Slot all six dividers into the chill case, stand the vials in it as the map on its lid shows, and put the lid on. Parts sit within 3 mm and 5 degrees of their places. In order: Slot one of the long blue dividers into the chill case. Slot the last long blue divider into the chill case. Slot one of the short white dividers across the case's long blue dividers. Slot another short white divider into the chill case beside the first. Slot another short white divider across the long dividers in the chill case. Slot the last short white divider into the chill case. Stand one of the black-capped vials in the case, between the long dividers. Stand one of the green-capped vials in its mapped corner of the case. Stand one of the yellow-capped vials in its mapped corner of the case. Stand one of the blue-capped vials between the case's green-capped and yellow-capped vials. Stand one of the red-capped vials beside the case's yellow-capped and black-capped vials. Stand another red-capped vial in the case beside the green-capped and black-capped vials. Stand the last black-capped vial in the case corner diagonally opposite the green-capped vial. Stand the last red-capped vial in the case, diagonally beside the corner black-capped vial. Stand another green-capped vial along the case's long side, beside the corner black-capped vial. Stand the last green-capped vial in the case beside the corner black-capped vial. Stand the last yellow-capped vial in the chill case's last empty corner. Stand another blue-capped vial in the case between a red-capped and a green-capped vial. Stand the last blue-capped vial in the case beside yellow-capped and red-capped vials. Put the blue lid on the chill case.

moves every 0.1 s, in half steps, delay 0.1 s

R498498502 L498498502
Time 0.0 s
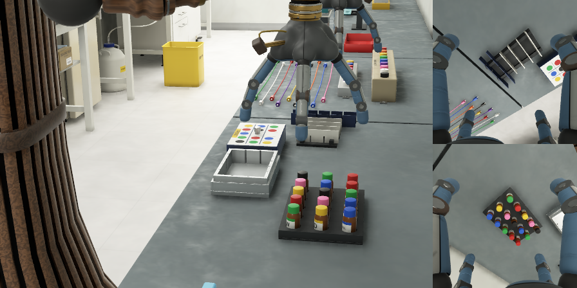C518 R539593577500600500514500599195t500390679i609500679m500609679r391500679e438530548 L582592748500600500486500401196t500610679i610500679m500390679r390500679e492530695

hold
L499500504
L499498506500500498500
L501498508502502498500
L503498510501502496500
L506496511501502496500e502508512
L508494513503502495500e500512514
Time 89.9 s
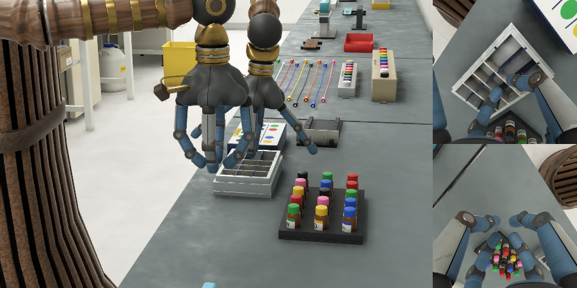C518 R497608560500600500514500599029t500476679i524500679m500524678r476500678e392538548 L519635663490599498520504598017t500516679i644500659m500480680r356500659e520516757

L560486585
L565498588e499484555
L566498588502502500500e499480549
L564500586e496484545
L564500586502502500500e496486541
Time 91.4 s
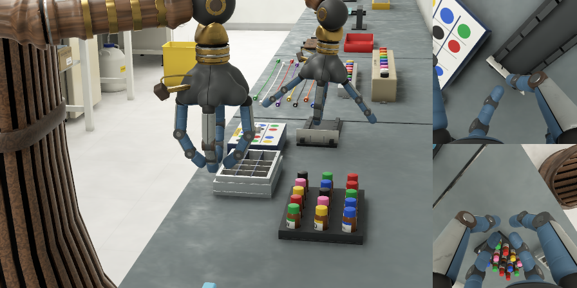C518 R497608561500600500514500599029t500476679i524500679m500524678r476500678e392538549 L566638724489599502524501597013t500516679i646500658m500484679r354500658e517508787

hold
hold
hold
hold
L498514502
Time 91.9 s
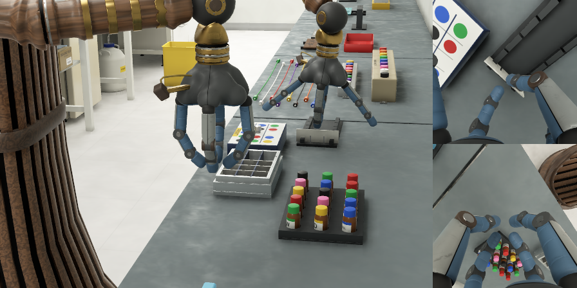C518 R496608560500600500514500599029t500476679i524500679m500524678r476500678e392538549 L566639724490599502524500597013t500516679i646500658m500484679r354500658e517508787

L498528500500502500500
L496530501
L498524502
L498514502
hold
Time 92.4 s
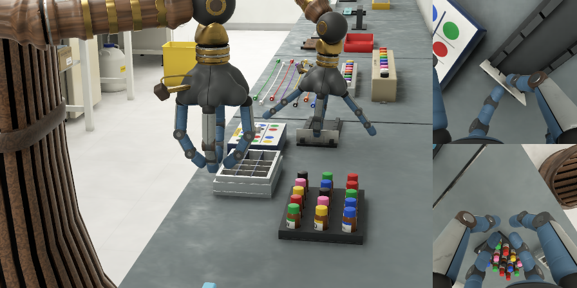C518 R497608560500600500514500599029t500476679i524500679m500524678r476500678e392538549 L566646724489599502525500597013t500516679i646500658m500484679r354500658e516513784

L498498502
hold
Lt500497500m500504500
L498498502500498500500t500495500m500506500
Lt500495500m500506499
Lt500495500m500507499
Lt500495500m500506499
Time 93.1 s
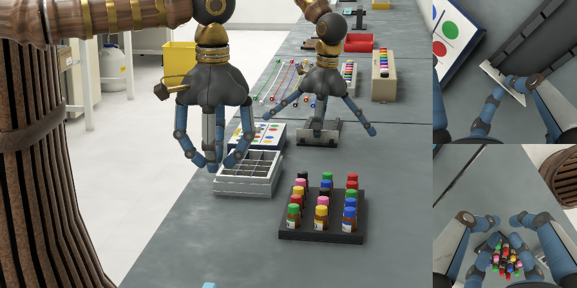C518 R497608560500600500514500599029t500476679i524500679m500524678r476500678e392538549 L566646724490599502524500597004t500512679i646500658m500489680r354500658e516513784

Lt500497499m500502499
Lt500491494i498500501m500513491r503500502
Lt500483488i495500504m500525482r508500506
L498494500t500478484i492500506m500533475r508500506
L496470501t500479485i492500506m500531476r508500506e509480505
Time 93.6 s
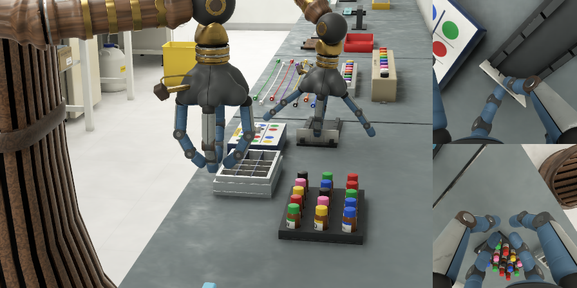C518 R497608560500600500514500599029t500476679i524500679m500524678r476500678e392538549 L566646724490599502524500597000t500509678i643500660m500492678r358500660e516513784

L493442495i492500506m500532476r508500506e512462516
L477432479i492500506r508500505e513460518
L458438459500498500500i492500505r508500505e512466511
L443460439500498498500i492500505r508500505e511482492
L433484424i492500505r508500504e509500475
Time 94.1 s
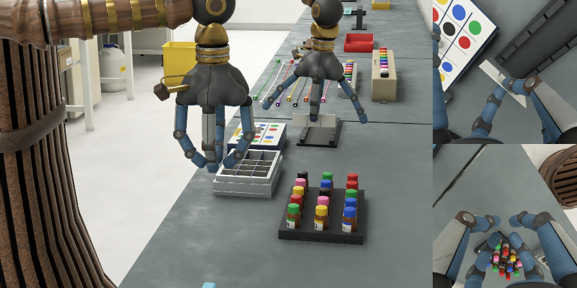C518 R496608561500600500514500599029t500476679i524500679m500524678r476500678e392538549 L561632718491600502523500597000t500508678i631500669m500492678r370500669e518504789

L426498419500500498500i492500505r508500504e509510462
L426500419500498498500i491500505r507500504e508512458
L427500421e506516457
L427498421498500498500i495500502r504500503e506518453
L427498421i497500501r504500502e505518449
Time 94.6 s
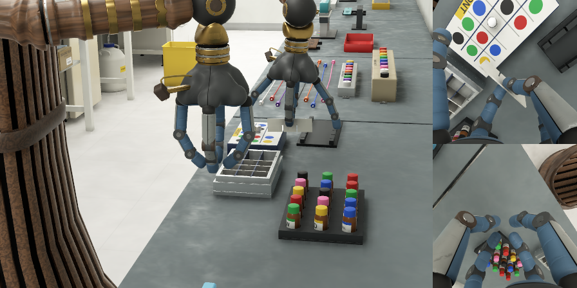C518 R497608560500600500514500599029t500476679i524500679m500524678r476500678e392538548 L542630696493600502522499598000t500508678i619500676m500492678r380500675e521505780

L427500421498500498500e504520443
L429500423497498496500e502522441
L434500428e500522441
L451510450
L472518474
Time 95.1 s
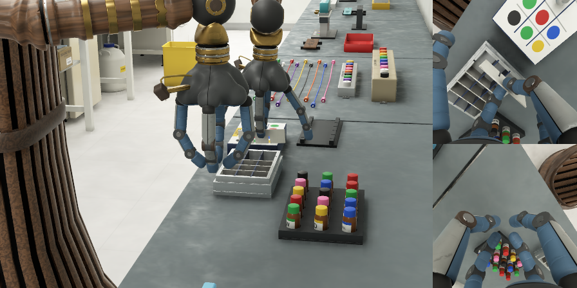C518 R496608560500600500514500599029t500476679i524500679m500524678r476500678e392538549 L523631674495600501521500598000t500508678i616500677m500492678r385500677e522510765

L489514491
L496504501
hold
hold
L500498502500500498500
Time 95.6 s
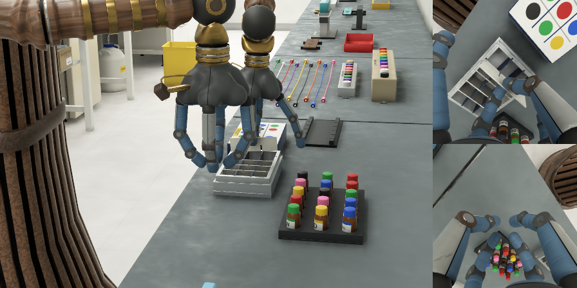C518 R497608561500600500514500599029t500476679i524500679m500524678r476500678e393538549 L519633670495600501521500598000t500508678i616500677m500492678r385500677e521513761

hold
L498502502498500500500
L499510504494500501500
L499514504494502499500
L497512505
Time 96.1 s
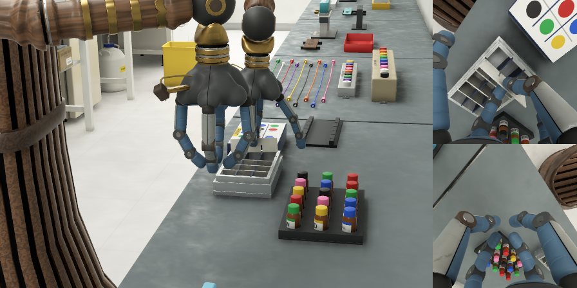C518 R496608560500600500514500599029t500476679i524500679m500524678r476500678e392538549 L520635670496600499521502598000t500508678i616500677m500492678r385500677e520514762

L494508503
L494502503
L492500503
L492500503
L494502503500500502500
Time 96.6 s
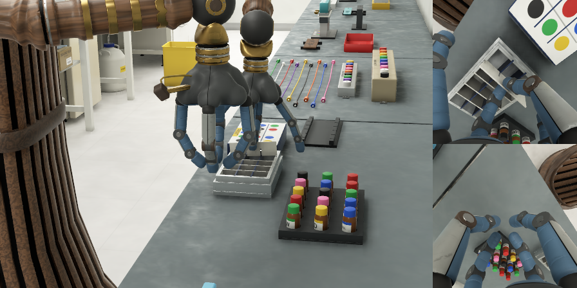C518 R497608560500600500514500599029t500476679i524500679m500524678r476500678e392538549 L519637670496600498522503597000t500508678i616500677m500492678r385500677e519515763

L498502502501500504500
L500506502501500506500
L500510502501500506500
L502514502501500506500
L502518502501500506500
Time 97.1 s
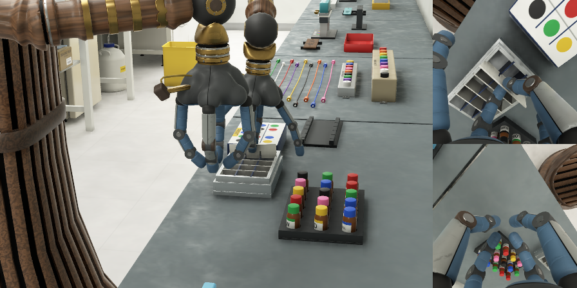C518 R497608560500600500514500599029t500476679i524500679m500524678r476500678e392538549 L519638670492600498522503598000t500508678i616500677m499492678r385500677e519517762

L502522502
L500522502e496510486
L498518502e498506488
L500510502
L498506502
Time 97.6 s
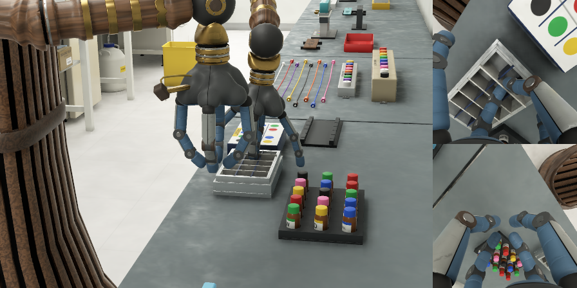C518 R497608560500600500514500599029t500476679i524500679m500524678r476500678e392538548 L519644670489599499522503598000t500508678i616500677m500492678r385500677e518519759

hold
hold
hold
R508500515500504500500 Lt500490494m501517489
R516502528500510500500 Lt500501500m500501500
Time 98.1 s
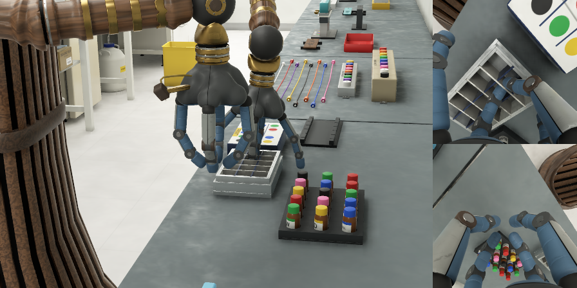C518 R497608561500600500515500599029t500476679i524500679m500524678r476500678e392538548 L519645670490599499522503598000t500508678i616500677m500492678r385500677e518520759

R521504535498512500500 L498502502m500499500
R524504539498512500500 Lt500501500m500498500
R526504543500514500500 Lt500501499m500498499
R531506548500516498500 Lt500502499m500498499
R531506550500516498500 Lt500505500i512500494m500494500r487500494
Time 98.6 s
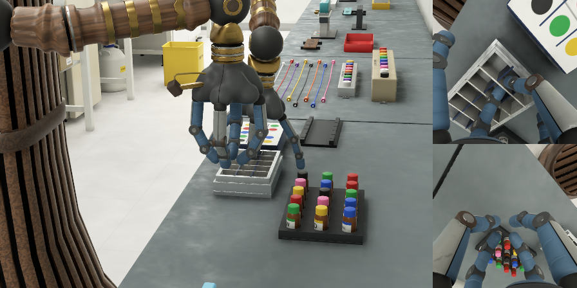C518 R504610571500600500527500596029t500476679i524500679m500524678r476500678e400543552 L520646670490599499522503598002t500511678i616500677m500490678r385500677e517520759

R531506550500516500500 Lt500505501i517500491m500493501r480500489
R531506548500518500500 Lt500503501i517500490m500492502r477500486
R531506550500518500500 L498494502i516500489m500492502
R533506550500516498500 L498472502i514500490r489500491
R533508550498516498500 L497446506500498500500i510500492m500494502r493500494
